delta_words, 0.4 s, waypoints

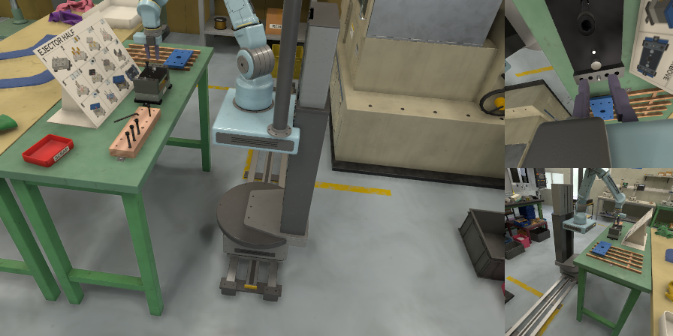R -366 625 1470, 0 100 1, -99 0 13, 26. Base. Camera 1597, 3 63 78, 100 -4 0

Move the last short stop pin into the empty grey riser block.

R down 23 near 1 tipaway 0 B500500500
